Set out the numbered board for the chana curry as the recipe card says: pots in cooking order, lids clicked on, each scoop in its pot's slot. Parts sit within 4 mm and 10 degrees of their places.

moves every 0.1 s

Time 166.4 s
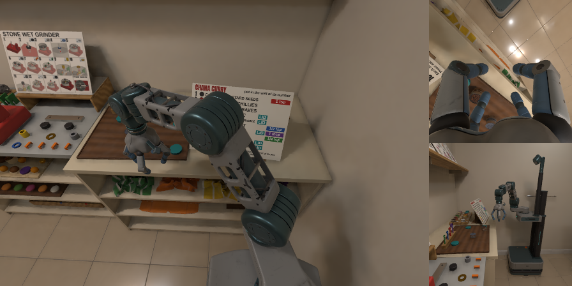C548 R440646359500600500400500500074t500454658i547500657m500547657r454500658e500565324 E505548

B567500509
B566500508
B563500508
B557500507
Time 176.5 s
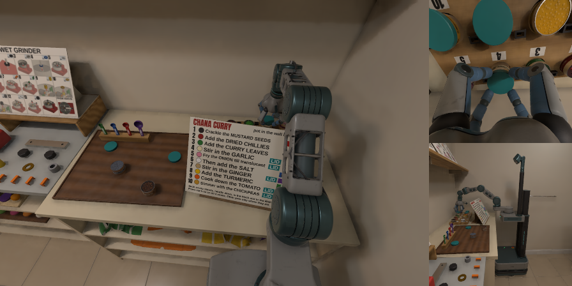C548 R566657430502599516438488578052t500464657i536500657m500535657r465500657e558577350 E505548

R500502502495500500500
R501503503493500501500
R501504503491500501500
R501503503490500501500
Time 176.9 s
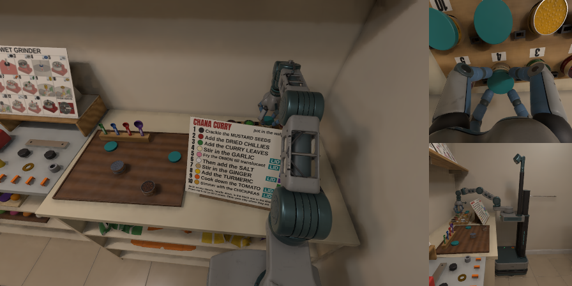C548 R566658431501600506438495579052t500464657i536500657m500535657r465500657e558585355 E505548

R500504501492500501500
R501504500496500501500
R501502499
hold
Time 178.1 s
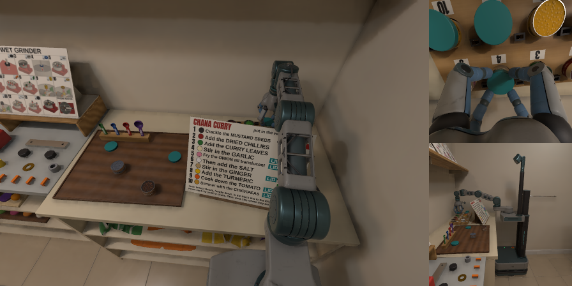C548 R566660431499600499439500579051t500465656i535500656m500535657r466500656e558595360 E505548

R500499500
R500495500
R500493500
R500493500
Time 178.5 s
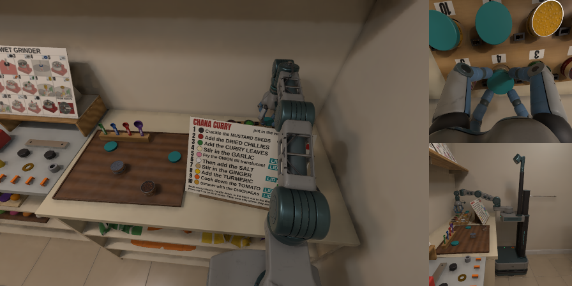C548 R566659431499600499438500579051t500465656i535500656m500535657r465500657e558595359 E505548

hold
hold
hold
R500502500
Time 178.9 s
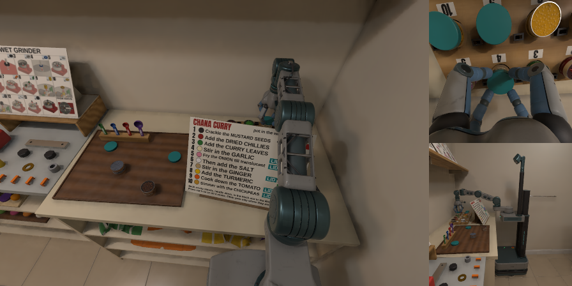C548 R566658431499600499438500579051t500465656i535500656m500535657r465500657e558595360 E505548

R500504500
R500505500
R500504500
hold
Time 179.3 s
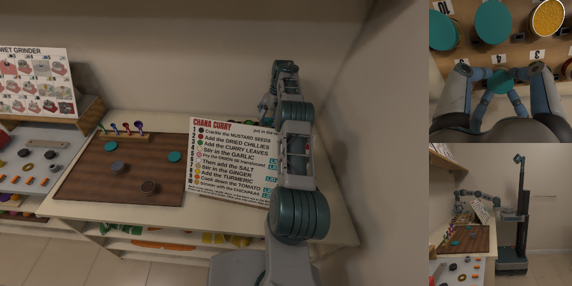C548 R566660431499600499439500579051t500465656i535500656m500535657r465500657e558595360 E505548

hold
Ri479499492r520499493
Ri479499492r520499493
Ri479499492r520499492
Rt500506498i489499496m500489496r510499496
Rt500501500i501500500m500500499r500500499
Rt500498500i502500500m500502500r498500500
Rt500496500i504500500m500504500r496500500
Rt500491500i508500500m500509500r490500500
Rt500490501i509500501m500509501r490500501
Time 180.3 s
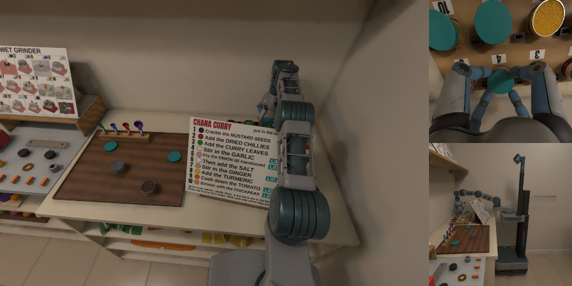C548 R566660431499600499439500579061t500460656i540500656m500540657r460500657e558595360 E505548

Rt500494501i506500501r493500501
hold
R500494500501500500500m500501500r499500500
R499482499504500499500
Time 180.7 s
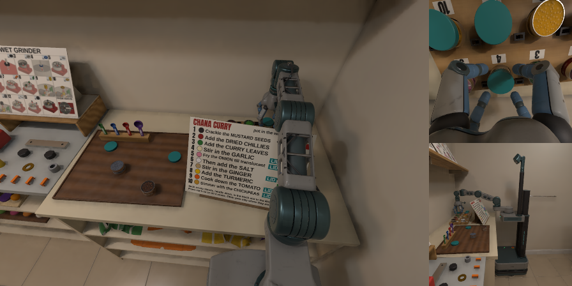C548 R566659431499600499438500579073t500454657i546500657m500546658r454500658e558594359 E505548

R489475497506499499500
R471478494505497500500
R456488493502497500500
R448496492500497500500
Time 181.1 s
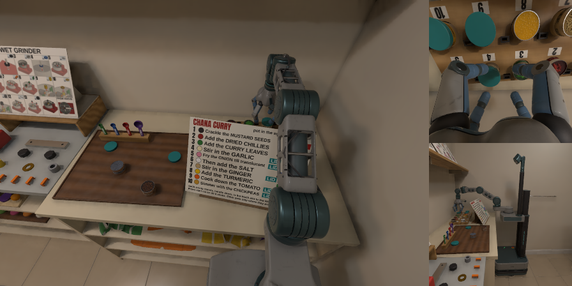C548 R556651429500600506436495577073t500454657i546500657m500546657r454500657e553581353 E505548

R446500491500496500500
R446501492500495500500
R447502493500495500500
R446502494500496501500
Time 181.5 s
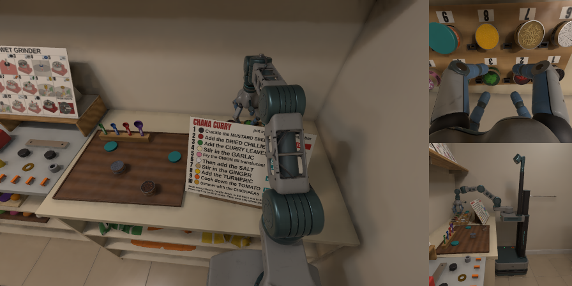C548 R534652426500600506432495573073t500454657i546500657m500546657r454500657e541577351 E505548

R446501495500496501500
R446501496500495501500
R446502497500495500500
R446502498500495500500
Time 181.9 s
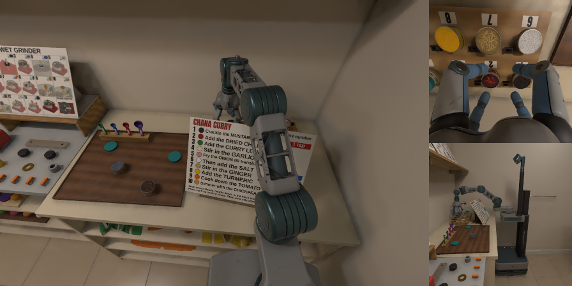C548 R514652424498600506428495569073t500454657i546500657m500546657r454500657e529578350 E505548

R445501498500495500500
R445501498500495501500
R446502497500496501500
R447502495500496500500
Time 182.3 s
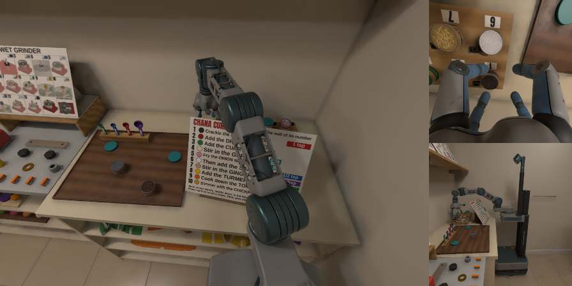C548 R488653423498600506423494563073t500454657i546500657m500546657r454500657e516585352 E505548

R447503490500495500500
R448504485500495500500
R453505478500495500500
R458506469499496500500
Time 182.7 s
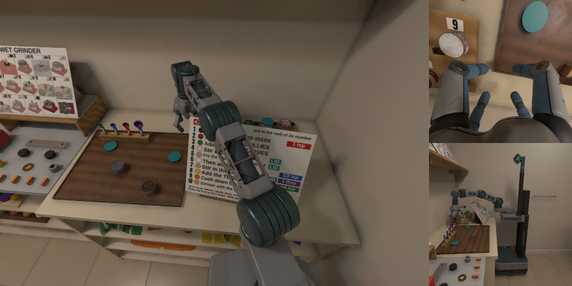C548 R467655417498600505419495558073t500454657i546500657m500546657r454500657e503590350 E505548

R466507461498496500500e490482484
R475509455497496499500
R483511452497496499500
R489512451497496499500
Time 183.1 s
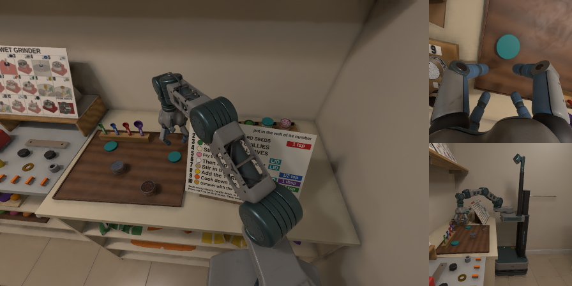C548 R456659399499600502415498553073t500454657i546500657m500546657r454500657e500581341 E505548

R496511458497497499500
R502509468498498499500
R503507481
R501503491
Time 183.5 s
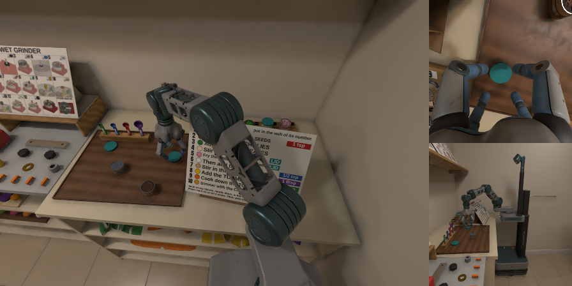C548 R455663385500600500414500551073t500454657i546500657m500546657r454500657e502574335 E505548

hold
hold
R501500500
hold
R500502500t500501500i499500500m500498500r502500500
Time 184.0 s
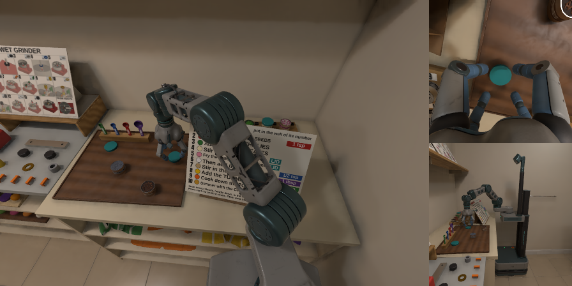C548 R455663384500600500414500551073t500454657i546500657m500546657r454500657e502574335 E505548

R500511501m500499500r501500500
R501521501
R501523501
R501518500
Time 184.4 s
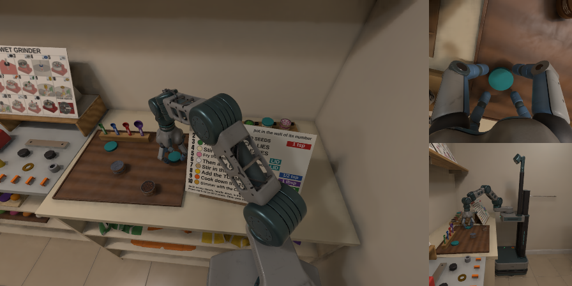C548 R455670385500600500414501551071t500455657i545500657m500545657r454500657e501576336 E505548

R500509499
hold
hold
Rt500506500i494500500m500494500r506500500
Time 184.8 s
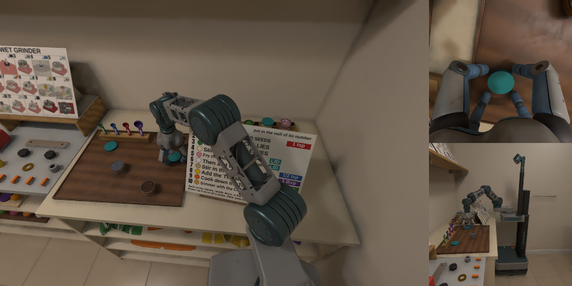C548 R455672385500600500414500551071t500455657i545500657m500545657r454500657e500577336 E505548

Rt500512500i488500500m500488500r512500500
R500499500t500512500i488500500m500488500r512500500
R500490501501500501500t500510500i489500500m500489500r512500500
R500479504502500502500t500501499i497500499m500497499r502500499
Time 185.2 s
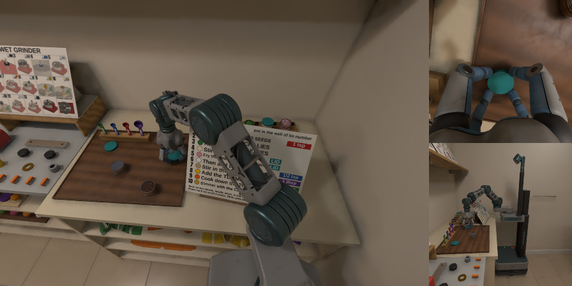C548 R455669385499600501414499551053t500465658i536500659m500537659r464500658e501576336 E505548

R499470517502502501500t500504498i492500497m500491497r507500497
R499469532502503500500t500507496i488500494m500487494r511500495
R504476545501504500500i489500495m500488495
R513483551501505500500
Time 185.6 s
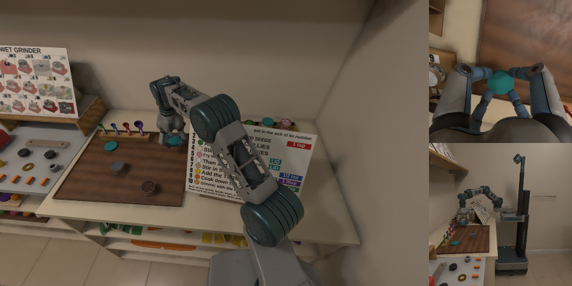C548 R456659396499600503416497554052t500465657i535500657m500536657r464500657e501578339 E505548

R524488552501505500500t500506498i490500497r510500497
R530492549502505500500
R539494541502505500500
R547495532502505500500
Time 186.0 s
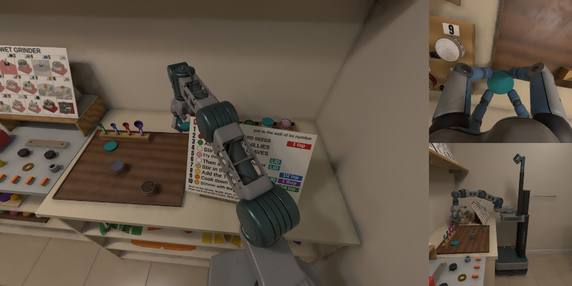C548 R470654417499600505420496560052t500465657i536500657m500536657r464500657e503590349 E505548

R554495522502506500500
R556496515502506500500
R558497508502506500500
R558498504502506500500
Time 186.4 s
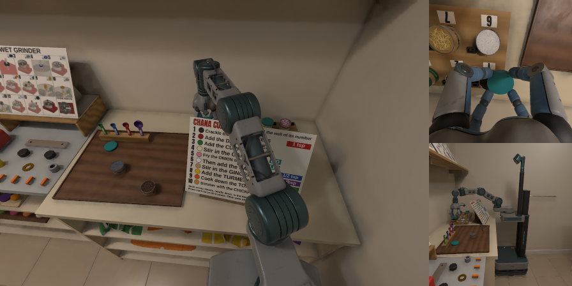C548 R490653423499600507425495566052t500465657i536500657m500536657r464500657e516584351 E505548

R558498502501506499500
R558498501501506499500
R558498502501506500500
R559498502501506500500
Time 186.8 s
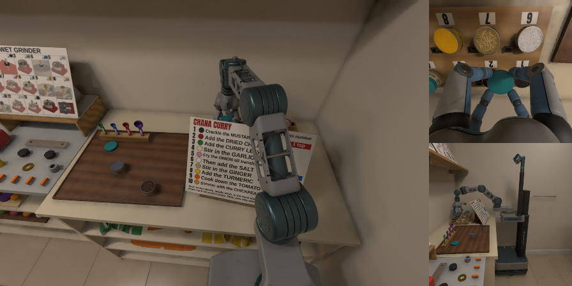C548 R517652424500600509432493573052t500465657i536500657m500536657r464500657e530576349 E505548

R559499503501506500500
R558500503501506499500
R558500504502506499500
R558500504502505500500
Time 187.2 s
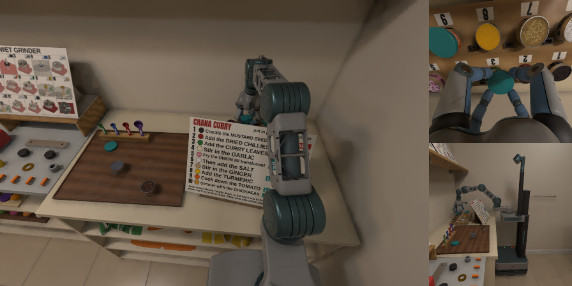C548 R541652426502599512438492578052t500465657i536500657m500536657r464500657e543573348 E505548

R558500504501505500500
R558500505500505500500
R558501505500505500500
R558501506500505500500
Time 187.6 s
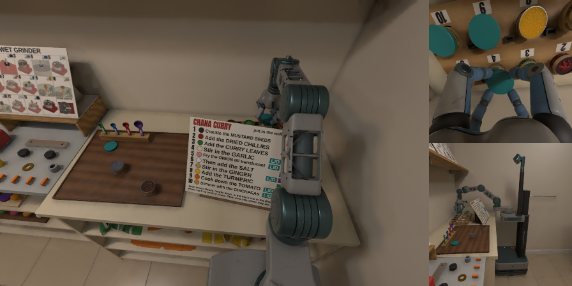C548 R566653428502599512444492582052t500465657i536500657m500536657r464500657e555575349 E505548

R557500505500505500500
R554500505500504500500
R544500504500503500500
R531501503501503499500
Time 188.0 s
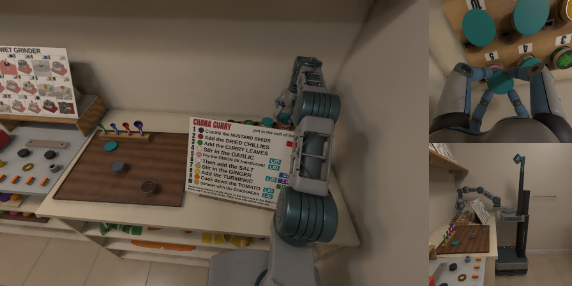C548 R586653430502599511448492585052t500465657i536500657m500536657r464500657e567583352 E505548

R515500502
hold
R501500500500500500500
hold
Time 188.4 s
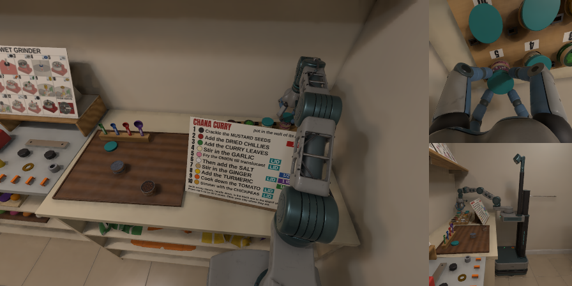C548 R588653430503599512449491586052t500465657i536500657m500536657r464500657e569584353 E505548

hold
R499504497498500501500
R498507494497500501500
R499509495501500500500
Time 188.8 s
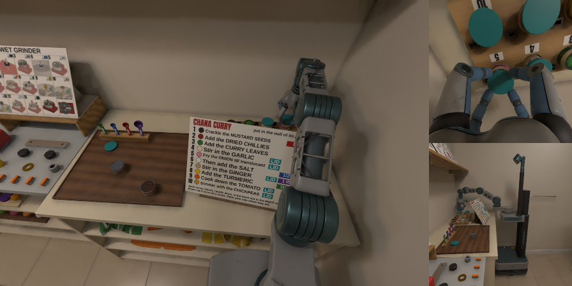C548 R588654429502600510449493586052t500465657i536500657m500536657r464500657e569585353 E505548

R499508496507500498500
R499506497
R500504498503500499500
R500503501
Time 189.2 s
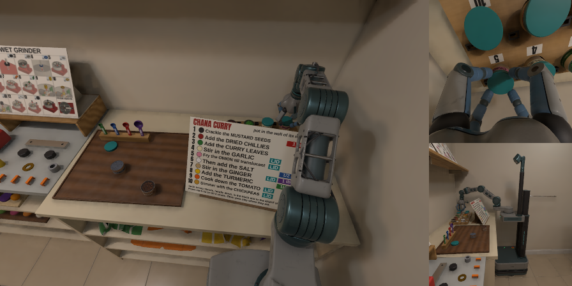C548 R588657428504599516449488585052t500465657i536500657m500536657r464500657e568578349 E505548

R501501502
R501500503
R501501504
R501501503499500501500
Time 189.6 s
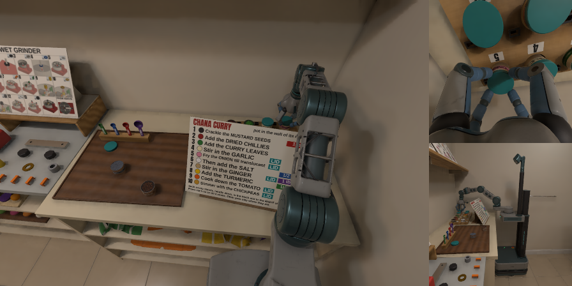C548 R588658430504599516449488585052t500465657i536500657m500536657r464500657e568580350 E505548

R500501502497500501500
R501502502494500501500m501488496r510500496
R500503502492500502500m501488496
R500503501493500502500m501488496
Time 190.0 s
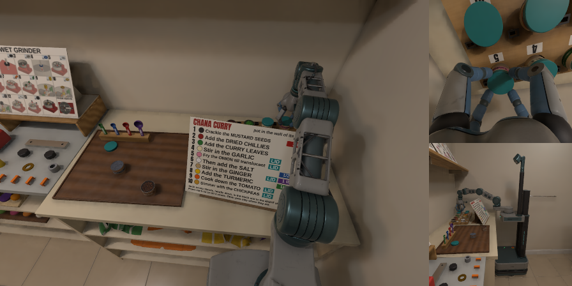C548 R588658430502600507449495586052t500465657i536500657m500536657r464500657e569588354 E505548

Rm501488496
R500502500m501488496r510500497
R500502499m501488496
Rm501488496
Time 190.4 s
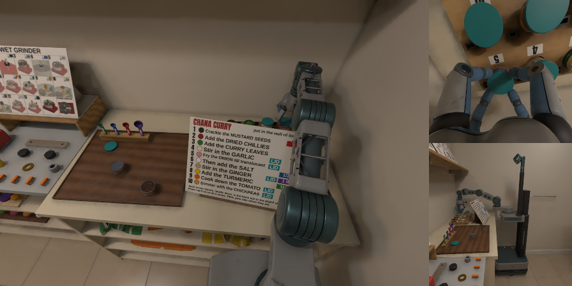C548 R588659430501600506449496586052t500465657i536500657m500536657r464500656e570592356 E505548

Rt500505499m502488496
Rm502488496
Rm502488496
R500500500499500500500m502488496
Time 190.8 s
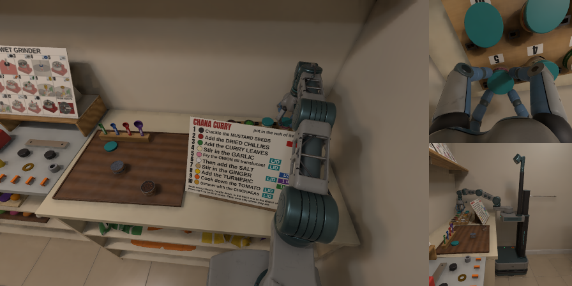C548 R588659430501600506449496586052t500465657i536500657m500536657r464500656e570591356 E505548

Rm502489496
Rm502489496
Rm502489496
Rt500503499i495500498m501494498r505500498
Rt500500499i499500500m500500501r499500500
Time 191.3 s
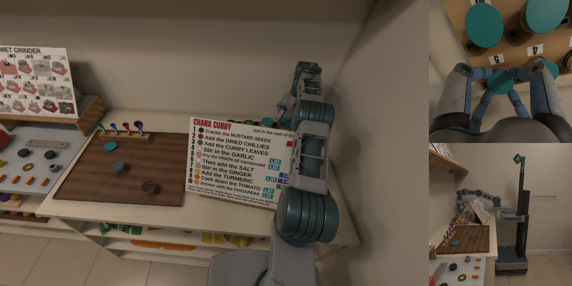C548 R588659430501600505449496586053t500464657i536500657m500536657r464500657e570593356 E505548

Rt500498500i502500500m500502500r498500500
Rt500496500i504500500m500503500r497500500
Ri503500500
hold
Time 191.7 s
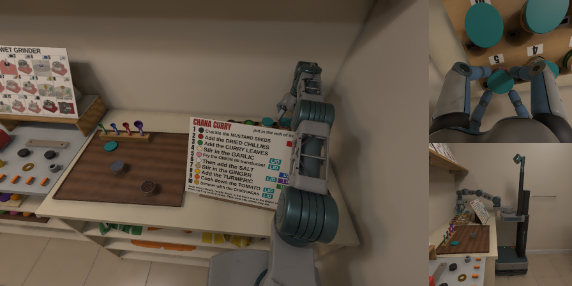C548 R588659430501600505449496586059t500461657i539500657m500539657r461500657e570593356 E505548

Rt500498500i502500500m500502500r499500500
Rr498500500
Rt500499501r498500501
R500501500
R500502500
hold
